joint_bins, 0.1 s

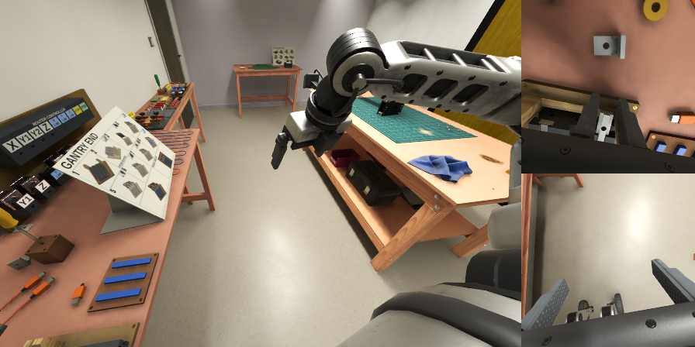R joints 115 70 -96 132 -91 87 -118, 387 -251 311, 37 0 -93, 0 -100 0, 110. L joints 91 85 -123 114 -105 61 -73, 316 396 52, 1 0 -100, 96 -28 1, 23. Torso joints 479. Base. Camera 118 -35 542, 70 -31 -64, -41 -91 0

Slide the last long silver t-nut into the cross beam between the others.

128 128 128 128 128 128 128 255 128 131 128 130 127 128 127 54 128 128 128 128
